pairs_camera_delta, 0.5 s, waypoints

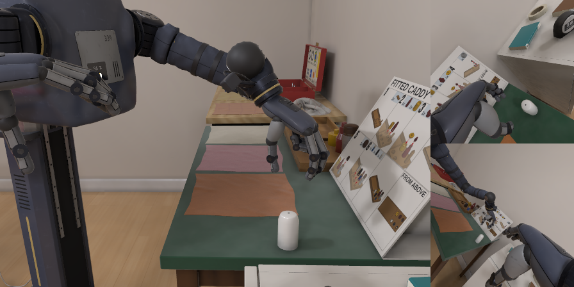R -179 -12 461, 46 75 48, 74 -62 26, 96, tips 15 -12 123, 21 106 124, 4 106 125, -13 107 122, -28 104 102. L 146 47 717, 2 96 29, -87 -12 47, 53, tips 15 -13 124, 24 -81 125, 6 -81 125, -10 -40 66, -21 -39 59. Base. Camera 1150, -3 -96 -29

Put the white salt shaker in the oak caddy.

R: position x=+0 y=+0 z=+0 | L: position x=-9 y=+72 z=-16 rotation rx=-0.1 ry=+1.2 rz=+0.1 thumb thumb_x=+0 thumb_y=+0 thumb_z=+0 index index_x=+0 index_y=+0 index_z=+0 ring ring_x=+0 ring_y=+0 ring_z=+0 little little_x=+0 little_y=+0 little_z=+0 | base forward=+0 left=+0 turn_left=+0.0
